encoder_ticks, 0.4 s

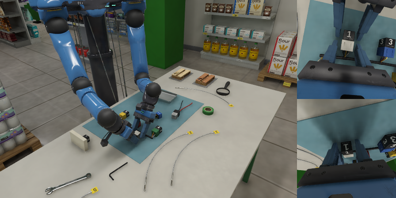R joints -13 41 56 31 -104 -102, 590 20 19, -26 45 -86, -86 -51 0, 46. L joints -6 13 100 27 -89 133, 568 58 22, 30 -49 -82, -86 -52 0, 48. Torso joints 651. Base. Camera 1331 -122 693, -81 26 -52, 33 94 -4
1896,2511,2681,2398,862,892,46,1975,2194,3183,2357,1032,3559,48,651,0,0,2048

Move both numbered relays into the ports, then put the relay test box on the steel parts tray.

1894,2517,2674,2394,861,890,6,1973,2198,3181,2355,1025,3558,9,651,0,0,2048
